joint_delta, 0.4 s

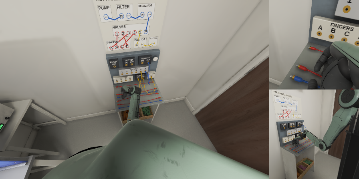R joints 72 18 85 33 -73 -9, 406 -509 836, 37 27 -89, 58 -81 0, 11, tips 23 35 129, 24 78 131, 8 52 90, -14 48 79. Torso joints 652. Base. Head -65 52. Camera 61 -69 1625, 26 -56 -79, -91 -42 0

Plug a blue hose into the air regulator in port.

R476487462502555482501t500500500i500499500m500500499r500500500 B500500500 E501500
